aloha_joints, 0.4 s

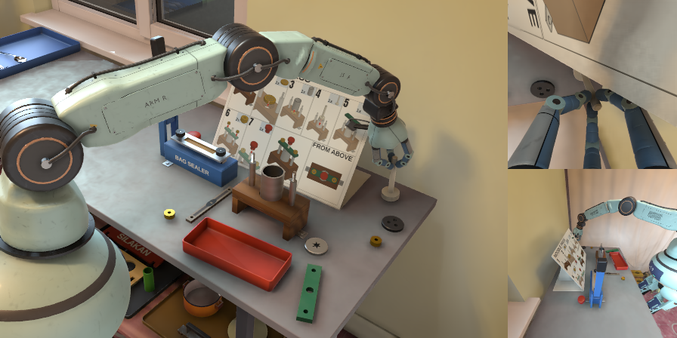R joints 25 64 45 4 41 -4, 692 -342 859, 36 -18 -91, 84 -36 40, 9, tips 0 -10 147, 12 7 146, -11 6 146. Torso joints 273. Base. Camera -400 -683 1586, 67 47 -58, 60 -80 5
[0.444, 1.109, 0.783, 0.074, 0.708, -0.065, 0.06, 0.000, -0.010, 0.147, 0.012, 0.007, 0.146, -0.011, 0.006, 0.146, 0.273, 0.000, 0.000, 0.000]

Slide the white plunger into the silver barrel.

[0.446, 1.075, 0.785, 0.073, 0.740, -0.064, 0.00, 0.000, 0.005, 0.138, -0.006, -0.003, 0.135, 0.007, -0.004, 0.134, 0.273, 0.000, 0.000, 0.000]
